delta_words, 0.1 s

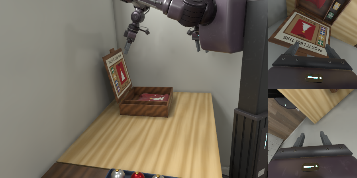R 426 262 1402, 18 98 12, -56 0 83, 56. L -64 214 1356, -41 90 13, 1 14 -99, 96. Base. Camera 604, -3 33 94, 100 8 0

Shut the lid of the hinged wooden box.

R right 0 L left 18 up 11 away 16 tipnear 2 cw 5 tipleft 4
